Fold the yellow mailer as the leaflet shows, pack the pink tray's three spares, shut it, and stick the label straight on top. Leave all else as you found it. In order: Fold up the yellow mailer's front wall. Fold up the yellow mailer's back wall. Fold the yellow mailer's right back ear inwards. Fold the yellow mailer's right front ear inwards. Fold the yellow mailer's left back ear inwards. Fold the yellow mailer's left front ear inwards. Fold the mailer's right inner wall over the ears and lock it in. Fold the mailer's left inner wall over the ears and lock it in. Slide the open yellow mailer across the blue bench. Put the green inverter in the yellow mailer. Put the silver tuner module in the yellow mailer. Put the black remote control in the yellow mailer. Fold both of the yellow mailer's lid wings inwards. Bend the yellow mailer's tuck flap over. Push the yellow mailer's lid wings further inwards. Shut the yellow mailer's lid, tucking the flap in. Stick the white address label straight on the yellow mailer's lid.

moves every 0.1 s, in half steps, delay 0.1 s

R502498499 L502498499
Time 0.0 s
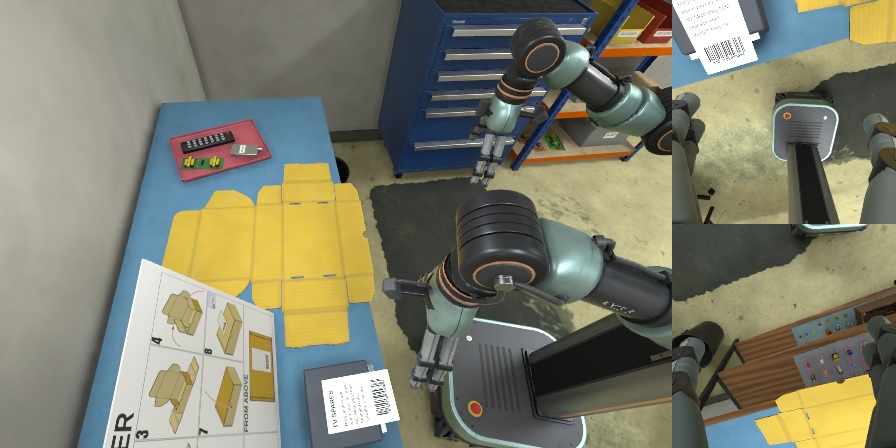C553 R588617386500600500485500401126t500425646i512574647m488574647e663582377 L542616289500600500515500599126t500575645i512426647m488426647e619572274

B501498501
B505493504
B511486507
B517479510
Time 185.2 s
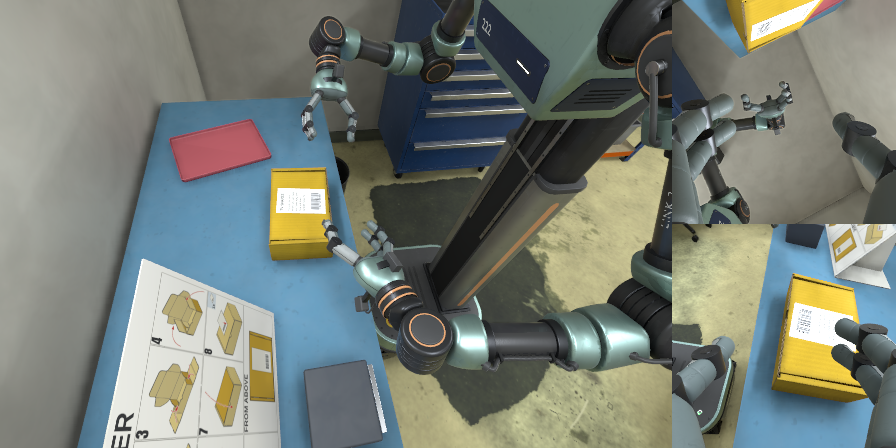C553 R506622404509553416406476475080t500450646i512548647m488547647e576608473 L516621335461517590417451473080t500549645i512452647m488452647e618596287

hold
hold
hold
hold
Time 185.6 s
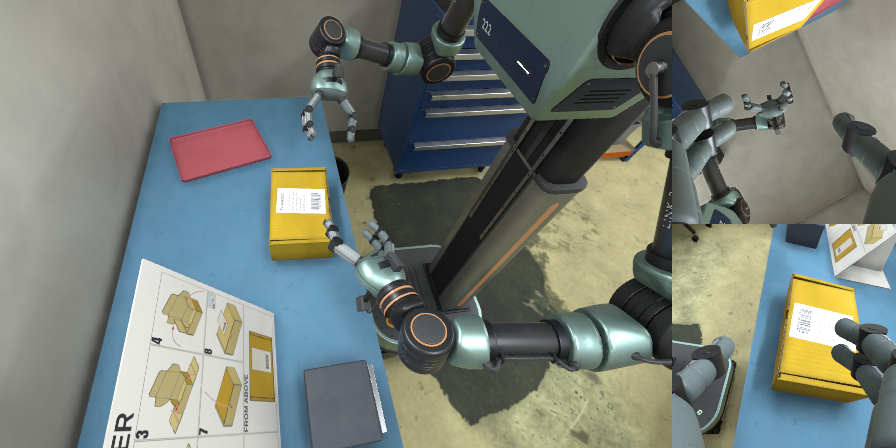C553 R507622404509553416406476475080t500451646i512548647m488547647e576608473 L517621335461517590417451473080t500549645i512452647m488452647e618596287

hold
hold
hold
hold
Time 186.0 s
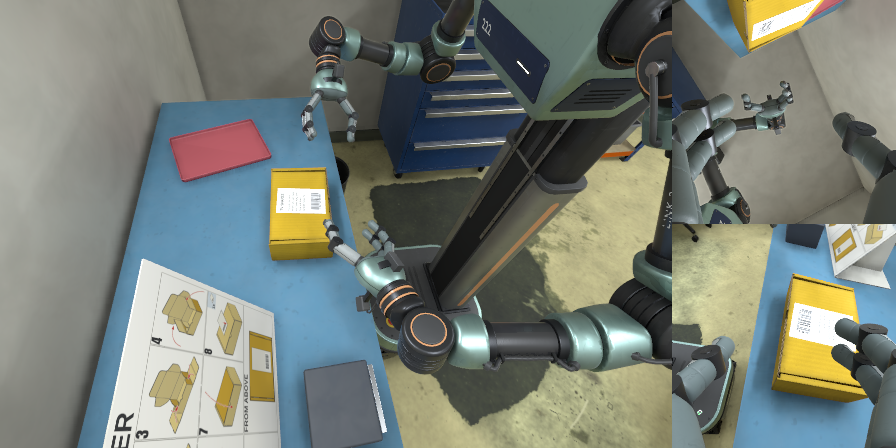C553 R507622404509553416406476475080t500451646i512548647m488547647e576608473 L517621335461517590417451473080t500549645i512452647m488452647e618596287

done
